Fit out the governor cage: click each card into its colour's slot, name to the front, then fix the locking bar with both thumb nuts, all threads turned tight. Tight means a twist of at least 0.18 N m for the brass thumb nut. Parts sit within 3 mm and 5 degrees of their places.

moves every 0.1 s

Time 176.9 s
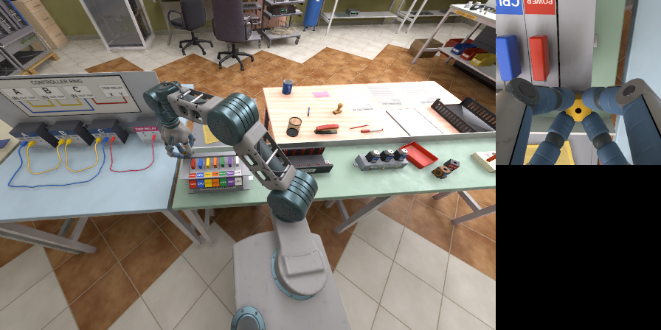C554 R430649370500600500429500570018t500482657i518500657m500519657r481500657e490573332

R500499501500557500500e500499500
R500499501500557500500
R501499501500556500500
R501499501500556500500
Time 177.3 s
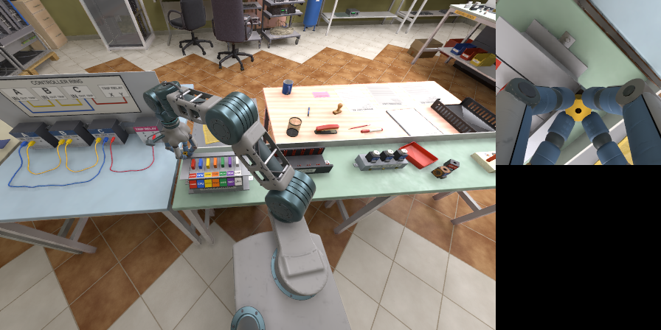C554 R430649370500600500505500600018t500482657i518500657m500519657r481500657e489572332

R501499501500557500500
R501499501501557500500
R501499500501557500500
R501499500500556500500e500499499
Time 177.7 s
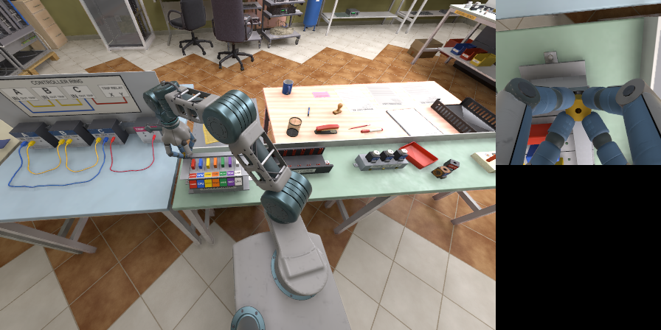C554 R430649370500600500578500563018t500482657i518500657m500519657r481500657e488570331

R501499500500556500500
R501498500500557500500
R501498500500557500500
R501498500500552500500t500512494i480500489m499481490r521500489
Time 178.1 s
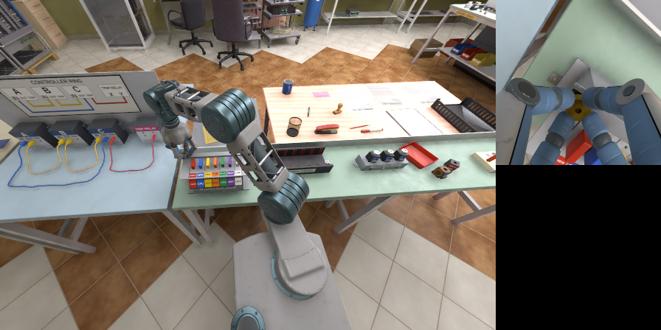C554 R430649370500600500599500485018t500481657i518500657m500519657r481500657e488569330

R501497500501530500500t500504498i493500497m500493497r507500497
R501497500501503500500t500499500i501500500m500501500r499500500
R501497500500475500500t500497500i503500500m500503500r497500500
R500497500500455500500t500495500i505500500m500505500r495500500
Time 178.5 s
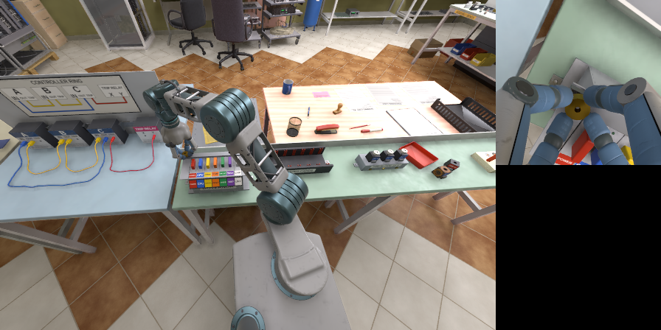C554 R430648371500600500600500493024t500478657i521500658m500522657r477500658e487568330

R500498500500446500500t500494500i507500500m500506500r494500499e504505504
R500500499500444500500i505500500r495500499
R501501500500444500500m500502500r498500499
R500500500500444500500
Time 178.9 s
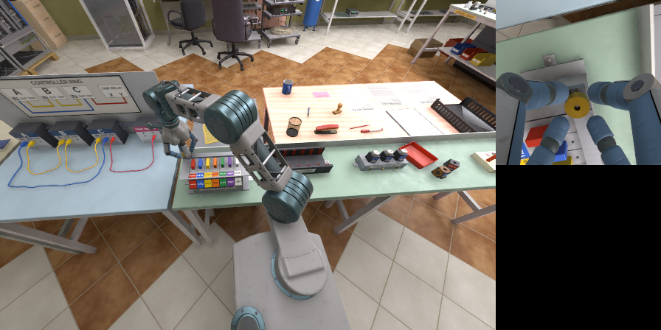C554 R430648371500600501573499569034t500473657i526500658m500527657r473500657e489570331

R500500500499445500500
R500500500499445500500
R500500500500444500500
R500500500500444500500
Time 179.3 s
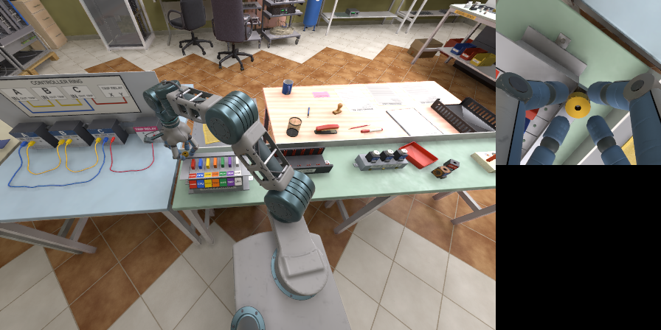C554 R430648370500600500499500600034t500473657i527500658m500527657r473500657e489571332

R500500500500445500500
R500500500500445500500
R501500500500444500500e503505502
R500500500500444500500
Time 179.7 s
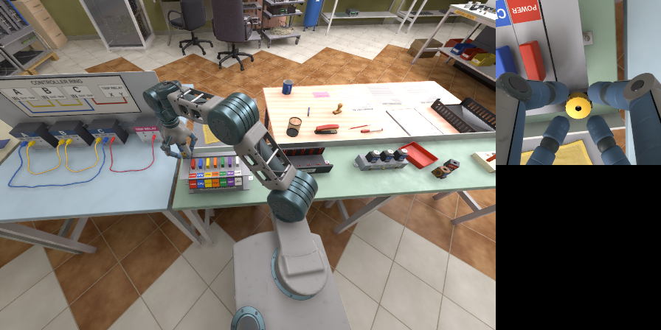C554 R430648371500600500426500567034t500473657i527500658m500527657r473500657e490572332

R500500500500445500500
R500499500500445500500
R500500500500444500500
R500500500500444500500
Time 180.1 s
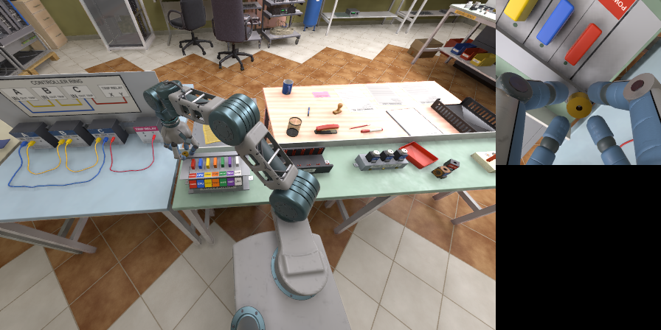C554 R429648371500600500400500491034t500473657i527500658m500527657r473500657e490574333

R500500499500444500500
R500500499501445500500
R501500500501445500500e501506501
R500500500500444500500
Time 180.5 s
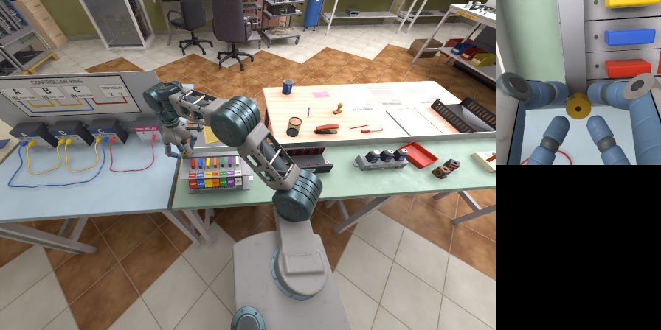C554 R430648370500600500439500420034t500473657i527500658m500527657r473500657e491575333

R500500501500444500500
R500499500500445500500
R500499499500445500500
R500500500500444500500
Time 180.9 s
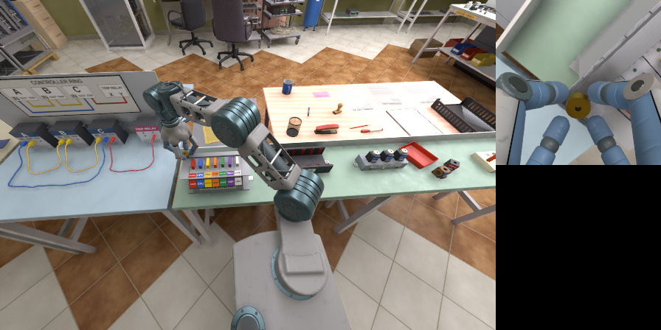C554 R430648370500600500517500402034t500473657i527500658m500527657r473500657e491576334

R500500500500444500500
R500500500501448500500t500504500i495500500m500495500r504500500
R500501500501466500500
R500503500500485500500t500504500i495500500m500495500
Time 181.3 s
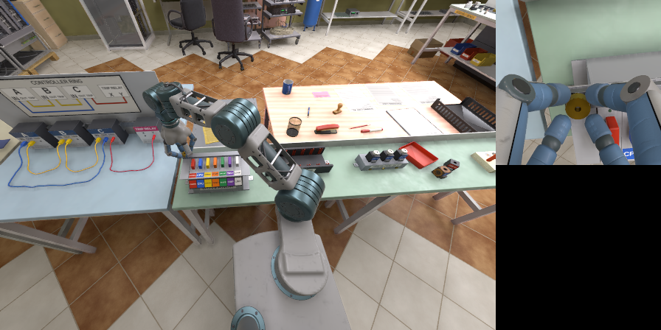C554 R429648370500600500571500430027t500476657i523500658m500523657r476500657e491577334

R500503500500495500500t500504500i495500500m500495500r504500500
Rt500504500i495500500m500498500r504500500
Rt500504500i499500500m500501500r504500500
Rt500503498i493500497m500493497r505500498
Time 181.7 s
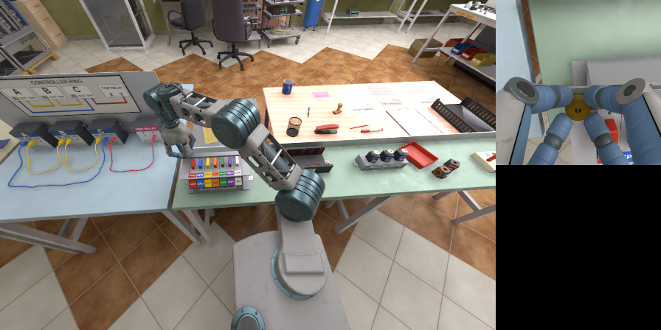C554 R430649370500600500573500431024t500479658i521500658m500522658r478500658e491577334

R500500500500504500500t500509495i483500491m500482491r515500492
R500500500500523500500t500514492i476500486m500475486r522500487
R500500500500544500500m500477488
R500499500500554500500t500514493i477500487m500477487r522500488
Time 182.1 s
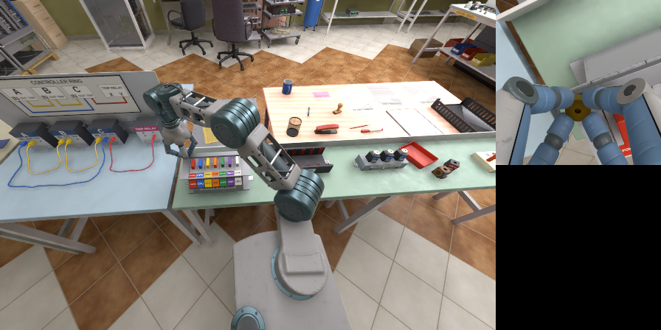C554 R430649370501600500537500407020t500481656i519500657m500519657r480500656e491576333

R500499500500556500500t500515492i474500484m500474485r523500486e501500500
R500499501500556500500t500512494i478500488m500478488r520500489
R500499501500556501500t500510495i481500490m500481490r517500491
R500499501500557500500t500512494i479500488m500479488r519500489
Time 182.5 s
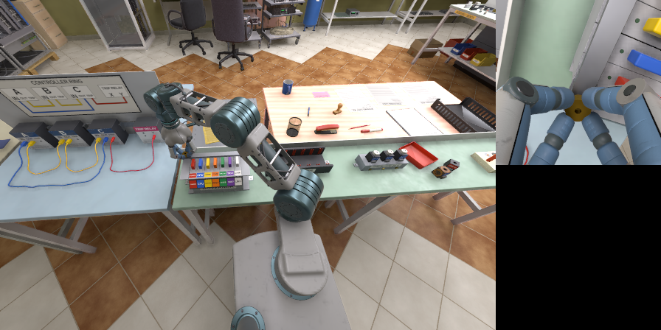C554 R430649370500600500458500409019t500481656i518500657m500519657r480500656e491576334

R500499501500557500500t500514493i476500486m500476487r522500488
R500499501501557500500i475500486m500475486r523500487
R500499501501558500500i475500485
R500499501500559500500e500500500
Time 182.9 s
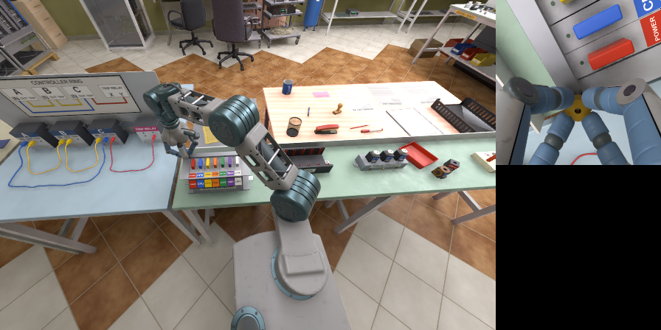C554 R430649370500600500405501468019t500481656i518500657m500519657r480500656e490574333

R500499501500559500500
R500499501500559500500
R501499502500556500500
R503499501500537500500t500517491i477500486m500479487r524500486
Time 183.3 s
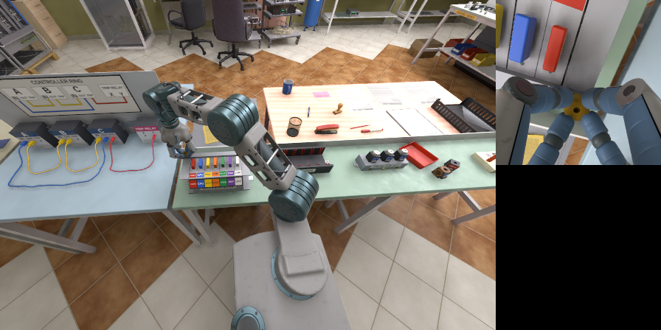C554 R429649370500600500409500542018t500480656i518500656m500517656r480500656e490573333

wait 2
Rt500515492i476500486m500477486
Rt500511494i482500490m500482490r518500490
Rt500504498i494500497m500494497r506500497
R502498502t500499500i501500500m500501500r499500500
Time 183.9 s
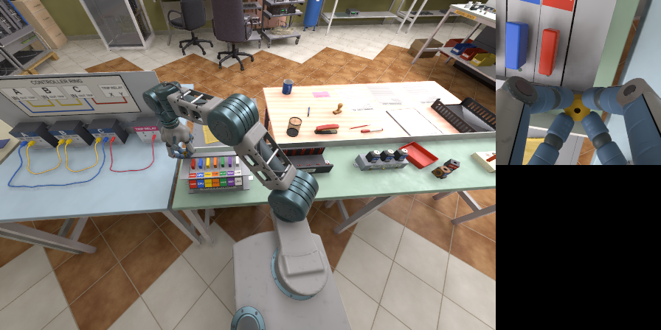C554 R429649370500600500412500547020t500480656i519500657m500519657r480500656e490573333

Rt500497500i503500500m500503500r497500500
R501499501t500495500i504500500m500504500r495500500
hold
Rt500498500r498500500
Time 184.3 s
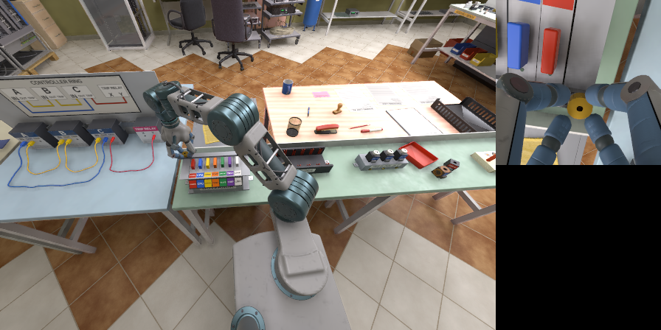C554 R430649371501600500413500549029t500475656i524500657m500523657r475500656e490573333

Ri501500499
Ri500500499
R500498500
R500495499t500494501i508500501m500508500r494500501
R500488498t500487501i515500501m500515500r486500501
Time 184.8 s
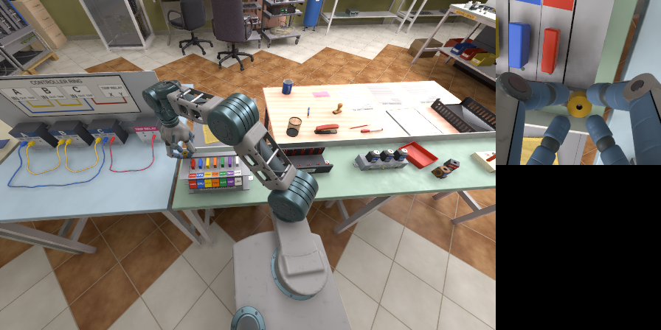C554 R430647370501600500413501549036t500472657i527500657m500527657r473500657e490573332

R500481496t500487501i514500501m500514500
R501475490
R502473481i504500500r496500500
R502474471i502500500m500502500
